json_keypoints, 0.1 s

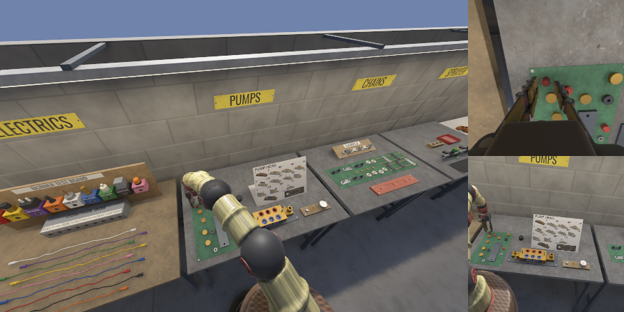R 609 503 54, 0 0 -100, 35 -94 0, 36. Base. Camera 63 205 1057, 72 4 -69, 7 -100 0
{"arm": {"points": [609.0, 503.5, 173.9, 599.4, 529.6, 53.8, 618.9, 477.0, 54.0]}, "base": [0.0, 0.0, 0.000]}

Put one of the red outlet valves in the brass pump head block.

{"arm": {"points": [608.1, 503.4, 157.8, 598.6, 529.6, 37.7, 618.1, 477.0, 37.8]}}
